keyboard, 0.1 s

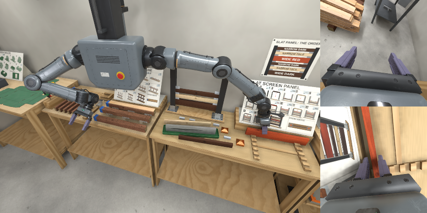R 654 776 773, 28 96 -10, -32 0 -95, 28. L -572 709 795, -40 59 -70, -92 -22 34, 94. Base. Camera 840, -2 58 81, 100 4 0

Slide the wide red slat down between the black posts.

R> f1 s1
